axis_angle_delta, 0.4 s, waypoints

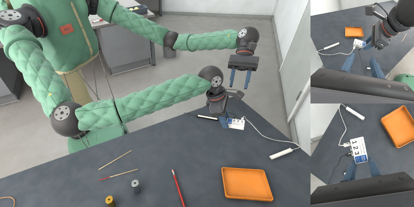R 1008 -98 883, 40 4 -92, 9 -100 0, 34. L 1013 26 982, 10 -76 -64, -99 -10 -4, 45. Camera 1057 -695 1471, -40 64 -65, 88 48 -7

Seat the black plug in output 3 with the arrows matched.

right position: 4.8 -8.7 -0.2; rotation: -0.10 0.83 -0.55 4.4; gripper: 2.9
left position: 0.0 0.8 1.3; rotation: -0.07 0.87 -0.48 0.2
